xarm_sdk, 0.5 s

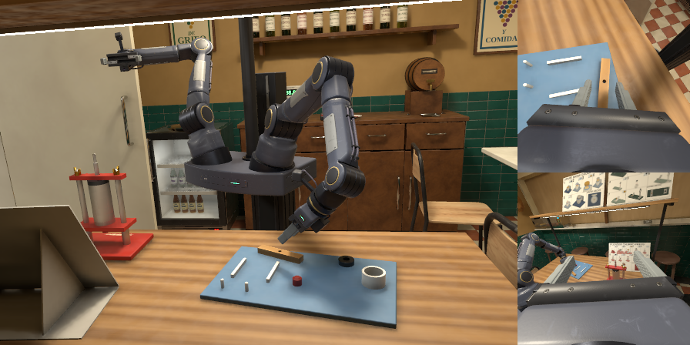R 271 -354 559, 70 71 -7, 71 -71 -3, 110. L 418 411 83, -2 -68 -73, -100 3 0, 44. Base. Camera 1225 879 491, -80 -55 -25, -55 83 -5
right.set_servo_cartesian([271.4, -353.8, 559.4, -157.8, -85.7, 23.0])
right.set_gripper_position(850)
left.set_servo_cartesian([417.6, 410.8, 82.9, -179.9, -43.2, -91.7])
left.set_gripper_position(343)
base.move(0.0, 0.0, 0.0)

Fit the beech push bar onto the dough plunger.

right.set_servo_cartesian([271.4, -353.8, 559.4, -158.3, -85.7, 23.5])
left.set_servo_cartesian([412.8, 411.3, 61.0, -179.9, -43.1, -91.8])
base.move(0.0, 0.1, 0.0)
